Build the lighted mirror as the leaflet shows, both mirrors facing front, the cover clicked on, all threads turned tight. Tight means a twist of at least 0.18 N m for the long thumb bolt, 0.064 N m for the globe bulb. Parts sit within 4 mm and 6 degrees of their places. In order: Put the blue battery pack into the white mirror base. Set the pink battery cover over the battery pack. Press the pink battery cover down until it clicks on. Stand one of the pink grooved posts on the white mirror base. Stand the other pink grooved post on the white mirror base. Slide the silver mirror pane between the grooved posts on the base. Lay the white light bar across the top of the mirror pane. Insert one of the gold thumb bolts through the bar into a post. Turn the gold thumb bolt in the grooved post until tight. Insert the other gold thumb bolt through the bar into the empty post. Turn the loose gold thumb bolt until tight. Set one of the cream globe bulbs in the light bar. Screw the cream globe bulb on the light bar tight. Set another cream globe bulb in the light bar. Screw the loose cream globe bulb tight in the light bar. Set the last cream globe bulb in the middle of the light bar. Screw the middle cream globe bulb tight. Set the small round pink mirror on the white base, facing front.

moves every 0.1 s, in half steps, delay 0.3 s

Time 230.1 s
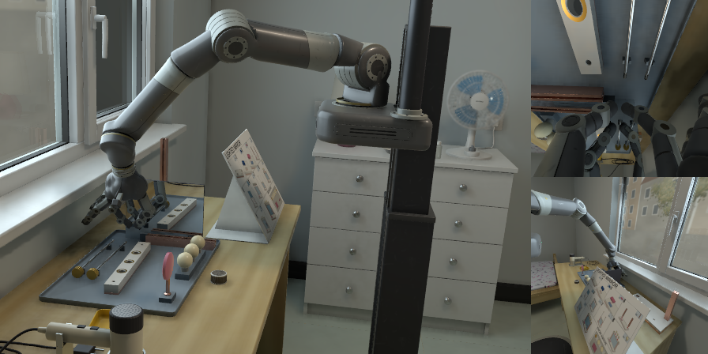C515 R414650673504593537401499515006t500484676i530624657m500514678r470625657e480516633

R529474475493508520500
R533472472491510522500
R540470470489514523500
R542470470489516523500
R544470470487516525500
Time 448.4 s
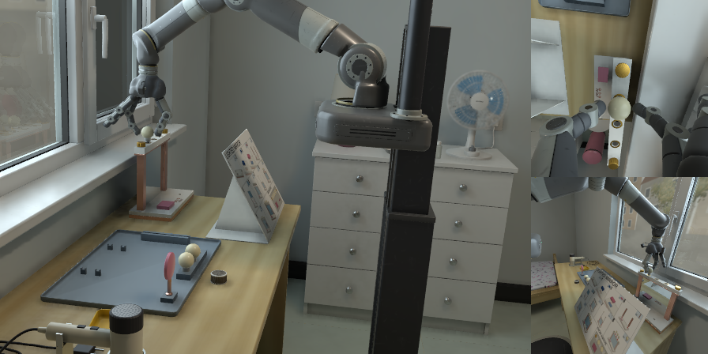C515 R409598752499600500401499489045t500465676i530625657m500533678r470625657e485488703

R500500500500396500500
R502498500500396500500
R500500500500396500500
R500500502500398500500
R500500500500400500500e507502518
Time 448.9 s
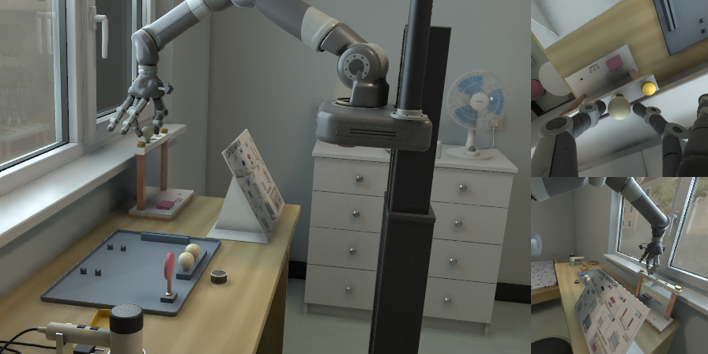C515 R409598752500600500457500410045t500465676i530625657m500533678r470625657e489487711

R500500500500418500500
R500500500500442500500
R500500500500470500500
hold
hold
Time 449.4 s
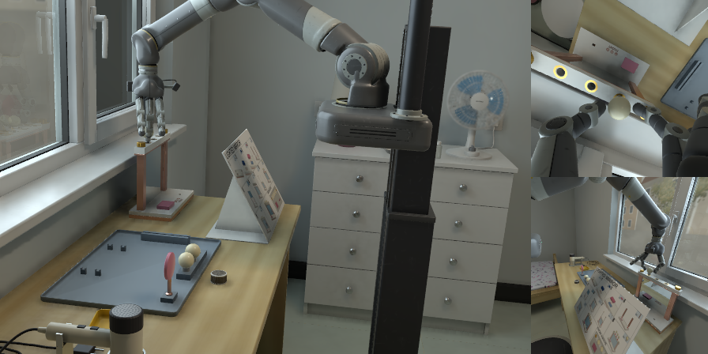C515 R409598752500600500537500407045t500465676i530625657m500533678r470625657e491487716

hold
hold
Rt500505500m500495500
hold
R500500500500502500500t500505500m500495500
Rt500505500m500495500
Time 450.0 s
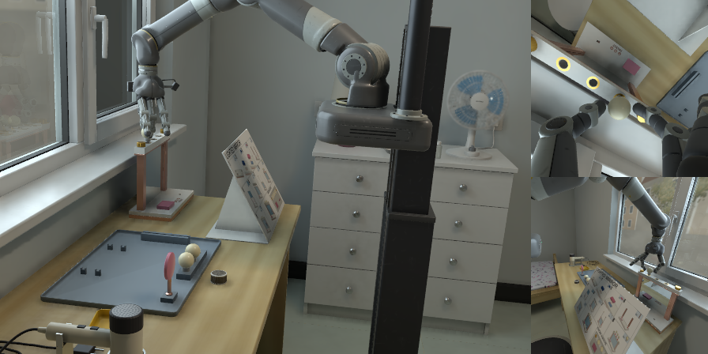C515 R409598752500600500541500409045t500465676i530625657m500533678r470625657e491487716

Rt500501500m500497499
R500500500500506500500t500503499i500497503m500493498r500497503
R500500500500524500500t500506498i500493506m500489496r500493506
R500500500500546500500t500507497i500493506m500488496r500493506
R500500500500574500500t500508498i500492506m500488497r500492506
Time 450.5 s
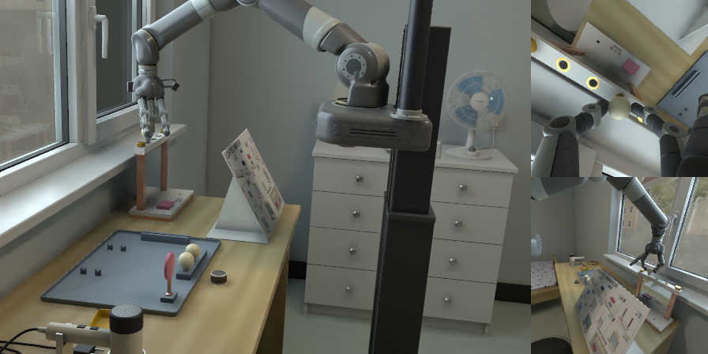C515 R409598752500600500539500408036t500469676i530624657m500529678r470625657e491487716

R500498500500594500500i500492506r500492506
R500498500500602500500i500492506r500492506
R500500500500604500500i500492505r500492505
R500500500500604500500i500492505r500492505
R500500500500604500500i500492505r500492505
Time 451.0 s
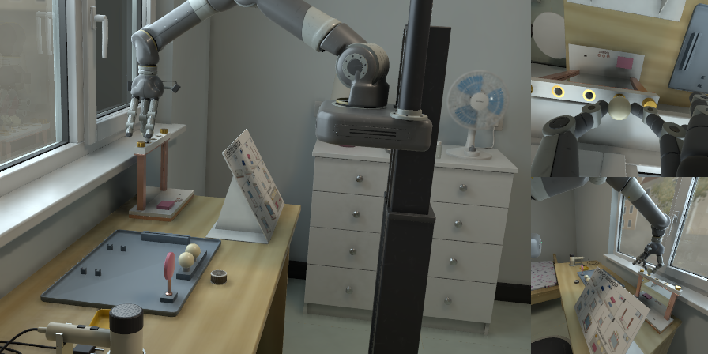C515 R409598752500600500476500403034t500470676i530614666m500528678r470614666e489487711

R500500500500604500500i500492505r500492505
R500500500500604500500r500492504e486504469
R500500500500604500500
R500500498500604500500
R502500500500604502500r500496501
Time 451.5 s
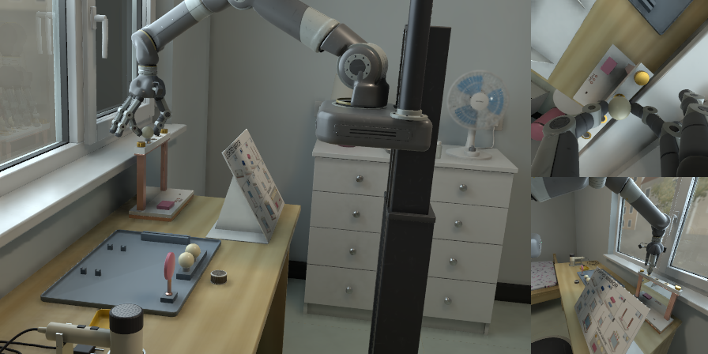C515 R409599752500600500405500468034t500470676i530602674m500528678r470602673e485488704

R500500500500604500500
R500500500500604500500
R500500498500604500500
R500500498500604500500e486516465
R500500500500604500500
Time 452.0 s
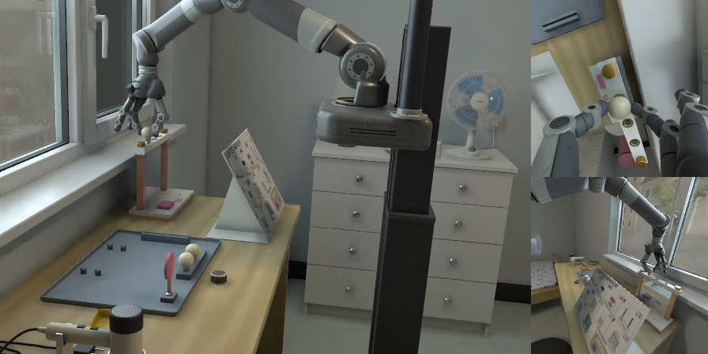C515 R409599752500600500423500564034t500470676i530600675m500528678r470594676e482491697

R500500500502604500500
R500500500500604500500
R500500500500604500500
R500500500500604500500
R500500498500604500500
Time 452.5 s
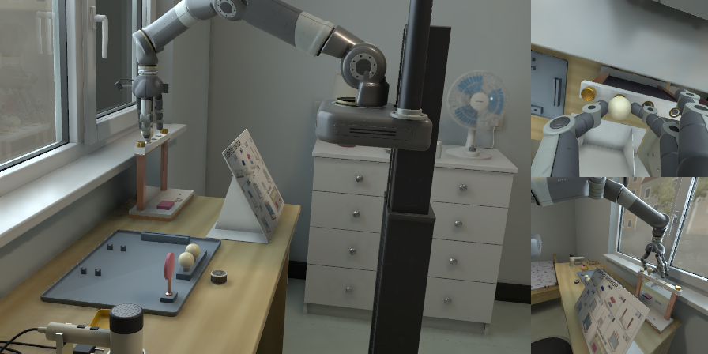C515 R409599752500600500513500599034t500470676i530600675m500528678r470594676e478496689

R500500498500604500500
R500500500500604500500e487532473
R500500500500604500500
R500500500500604498500
R500500500500604498500
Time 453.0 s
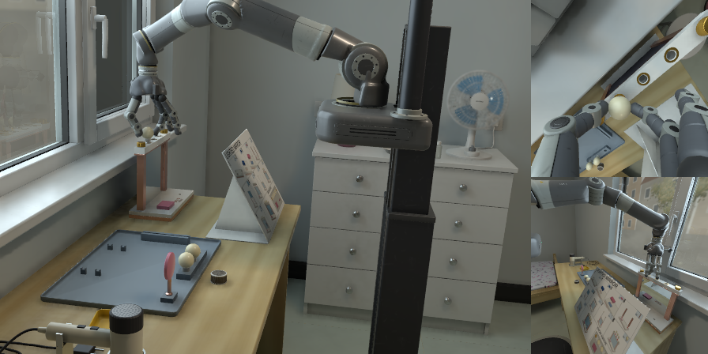C515 R409599752500600500591500542034t500470676i530600675m500528678r470594676e474503683

R500500500502604500500
R500500498502604500500
R500500498500604500500
R500500500500600500500
R500500500500580500500
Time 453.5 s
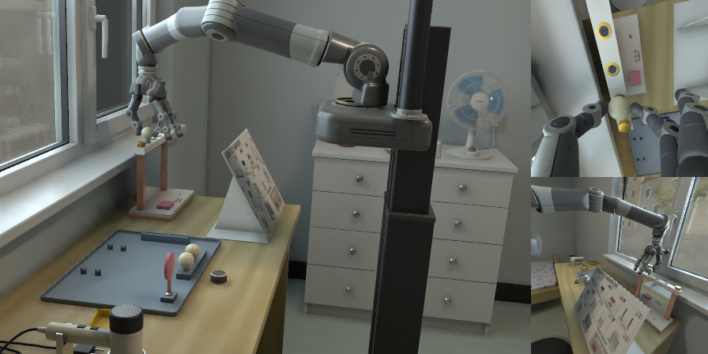C515 R409599752500600500584500445034t500470676i530600675m500528678r470594676e472511678

R500500500500556500500e496524492
R500500500500530500500
R500500500500510500500
hold
hold
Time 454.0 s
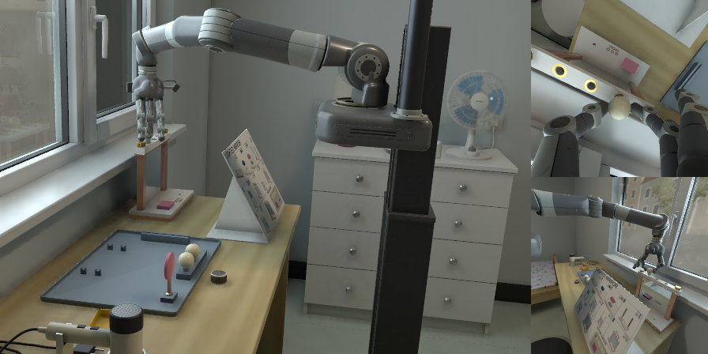C515 R409599752500600500524500403034t500470676i530600675m500528678r470594676e470518675

Rt500504499m500494498
R500500500500498500500t500499500m500499500
Rt500498500m500501500
R500500500500494500500t500497500m500503500
R500500500500476500500t500496500m500504500
R500500500500454500500t500496500i500502499m500504500r500502499
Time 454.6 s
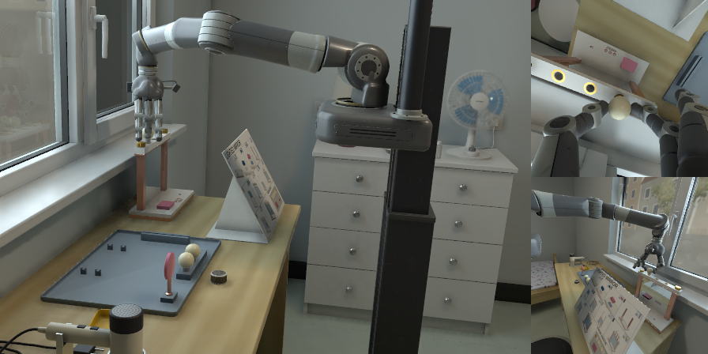C515 R409599752500600500523500403036t500469676i530600675m500529678r470594676e470517675

R502500500500428500500t500498500i500508495r500510495
R502500500500406500500t500499500i500514491r500516492
R500498500500396500500i500518487r500522488
R498498500500394500500i500515490r500515490
R500498500500396500500i500511491r500513490
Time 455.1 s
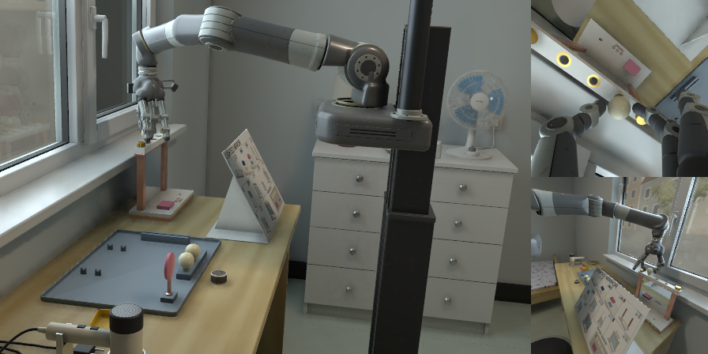C515 R409599752500600500562500422045t500465676i530604672m500533679r470599673e471512677

R500500500500396500500i500507495r500505496e507476514
R500500500500396500500
R500500500500398500500i500502498r500505496
R500498500500396500500r500504496
R500498500500396500500i500501499
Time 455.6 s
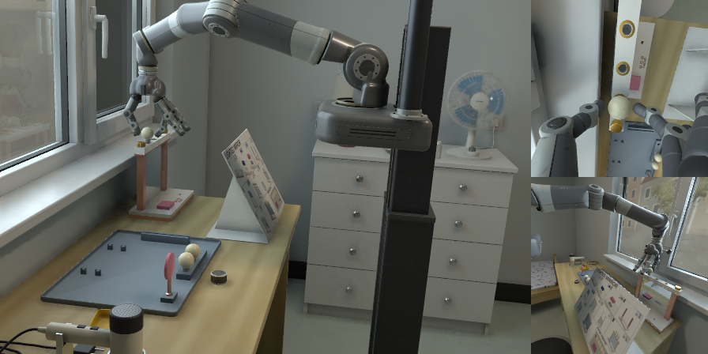C515 R409599752500600500599500512045t500465676i530623658m500533679r470620662e474504682

R500498500500396500500r500503497
R502500500500396500500r500503497
R502500500500396500500
R500500500500396500500
R500498500500398500500e509486522
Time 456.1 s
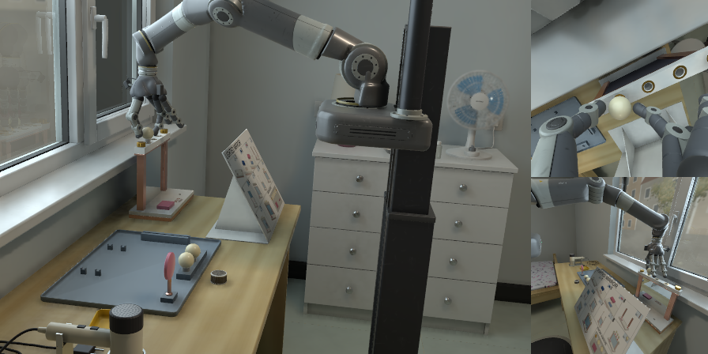C515 R409599752500600500543500590045t500465676i530625656m500533679r470621660e477496688

R500498500500398500500r500503497
R500500500500396500500
R500500500500396500500
R500500500500396500500r500503497
R502500500500396498500
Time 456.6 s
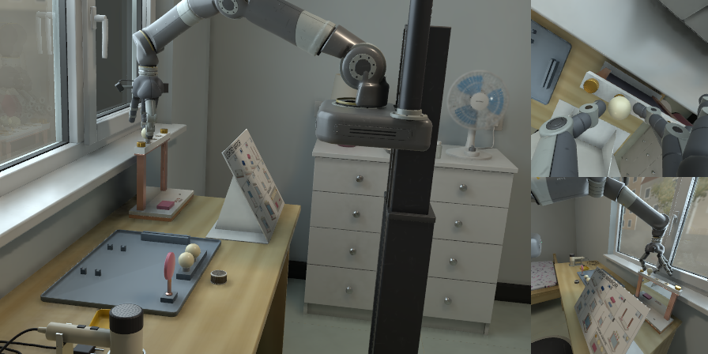C515 R409599752500600500446500584045t500465676i530625657m500533679r470620661e481491695

R502500500500396500500r500503497
R500498500500396500500r500503497
R500498500500396500500r500503497
R500500500500398500500
R500500502500398500500e509498520
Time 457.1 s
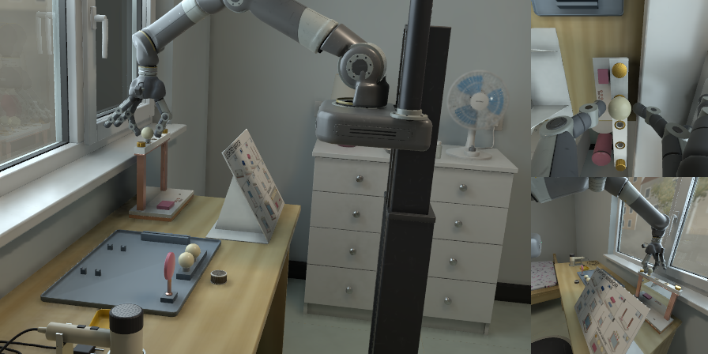C515 R409599752500600500400500499045t500465676i530625657m500533679r470618663e485488704

R500500502500396500500
R500500500500396500500r500506495
R500500500500396500500
R500500500500396500500
R500500500500400500500r500505496
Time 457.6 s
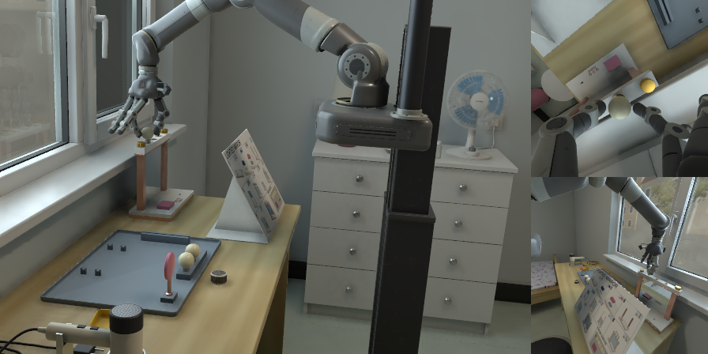C515 R409599752500600500447500415045t500465676i530625657m500533679r470616665e488487710

R500500500500418500500r500505496
R500500500500442500500r500505496
R500500500500470500500r500504496
hold
Rr500503497
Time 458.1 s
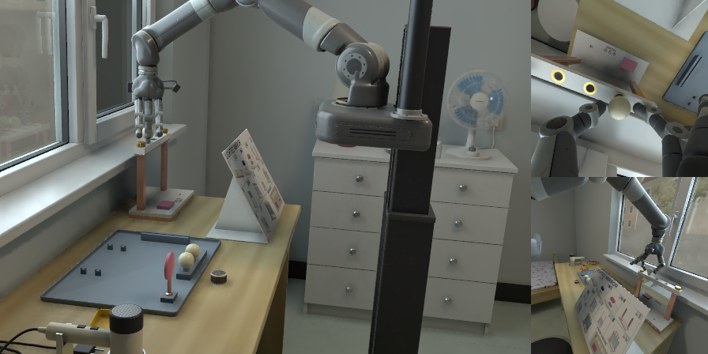C515 R409599752500600500533500406045t500465676i530625657m500533679r470622660e491487717

hold
Rt500504500m500495500r500503497
Rt500505500m500494500r500503497
Rt500505500m500494500
R500500500500502500500t500505500m500494500
Rt500501500m500497499
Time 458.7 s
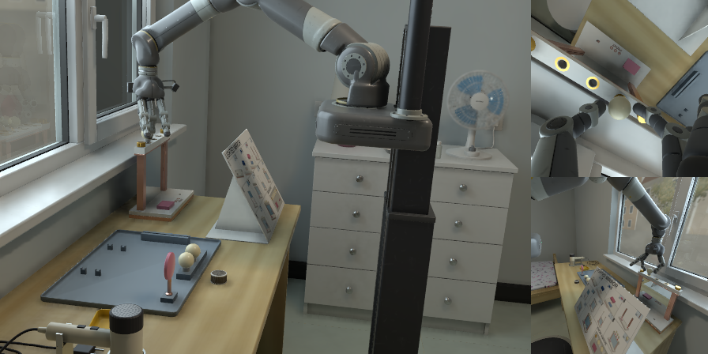C515 R409599752500600500541500409042t500466676i530625657m500531679r470621660e491487717

R500500500500502500500t500503499i500497502m500493498r500502498
R500500500500506500500t500506498i500493506m500489496r500499501
R500500500500524500500t500508498i500493506m500487496r500495504
R500498500500546500500i500492506r500493506
R500498500500572500500t500508498i500492506m500487496r500492506
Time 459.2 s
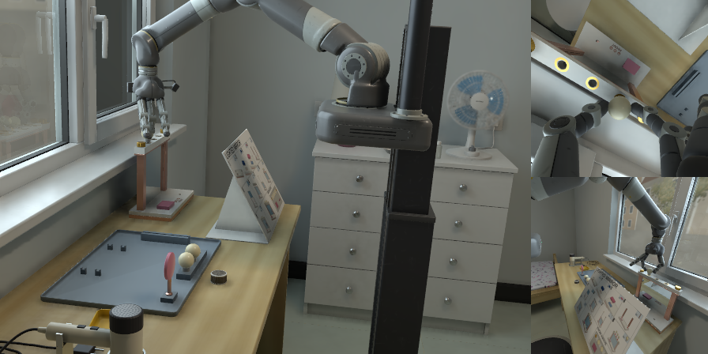C515 R409599752500600500539500408036t500469676i530623658m500528679r470620661e491487717

R500500500500594500500i500492506r500493505
R500498500500604500500i500492505
R500498500500604500500i500492505r500499501
R500500500500604500500i500492505e486502469
R500498500500604500500i500492505r500501499
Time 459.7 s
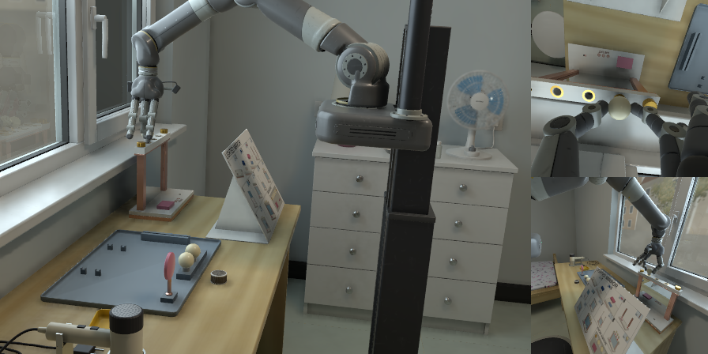C515 R409599752500600500476500403034t500470676i530611667m500528678r470608670e489487712

R500498498500604500500i500492504
R500500500500604500500
R500500500500604500500i500496502r500497502
R500500498500604500500i500496502r500496502
R500500498500604500500
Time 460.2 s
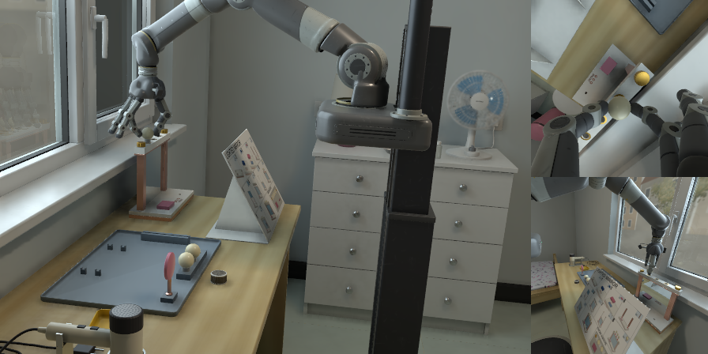C515 R409599752500600500405500469034t500470676i530599674m500527678r470607671e485488704

R500498500500604500500
R500498500500604502500i500499500r500496502e486512467
R500500498500604502500
R500498498500604500500r500496502
R500500500500602500500
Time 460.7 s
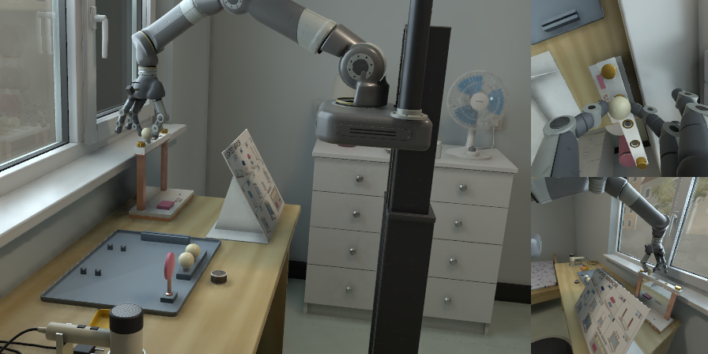C515 R409599752500600500423500564034t500470676i530595677m500527678r470603673e481491697

R500500500502602500500r500497501
R500498498502604500500
R500500500500604500500r500497501
R500500500500604500500
R500500500500604500500
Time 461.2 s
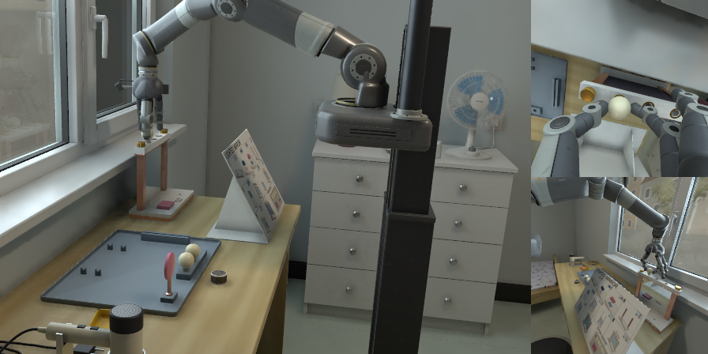C515 R409599752500600500513500599034t500470676i530594676m500528678r470598675e478496689

R500498500500604500500
R500500500500604500500e487530473
R500500500500604500500
R500500500500604500500
R500500500500604498500
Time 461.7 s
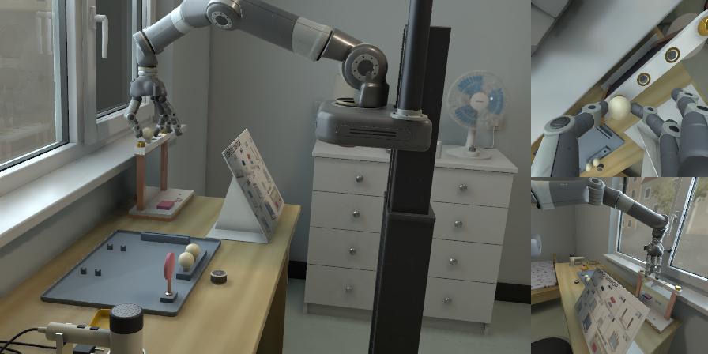C515 R409600752500600500591500542034t500470676i530594676m500528678r470596676e474503683

R500498500500604498500
R500500500500604500500
R500500500500604500500
R500500500500602500500e493536484
R500500500500582500500
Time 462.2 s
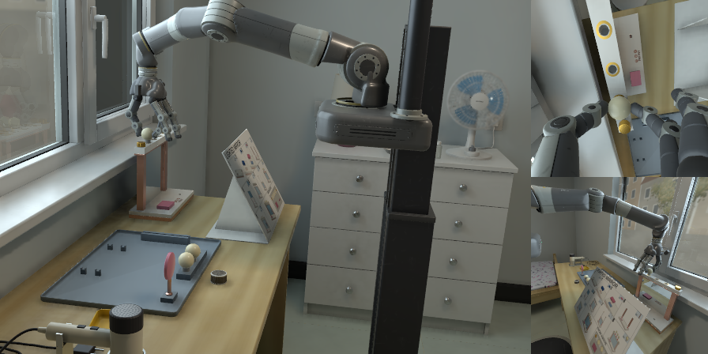C515 R409600752500600500584500446034t500470676i530594676m500528678r470596676e472511678

R500498498500558500500
R500500500500530500500
hold
hold
Rt500506498m500490497r500499500
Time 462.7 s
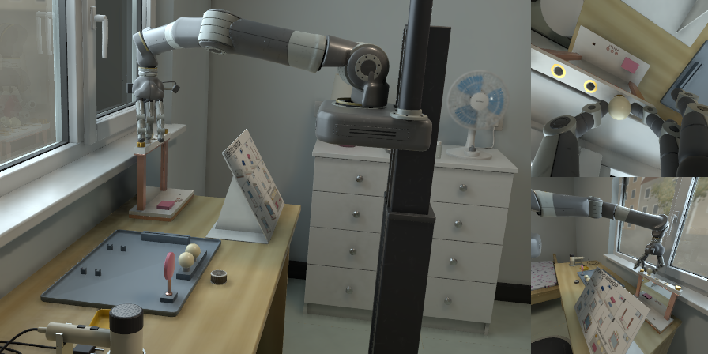C515 R409600752500600500523500403034t500470676i530594676m500528678r470596676e470517675

Rt500502499m500497499
Rt500499500m500501500r500501500
R500498500500494500500t500498500m500502500r500501500
R500498500500476500500t500497500m500503500
R500500500500456500500t500496500m500504500
R502500500500430500500
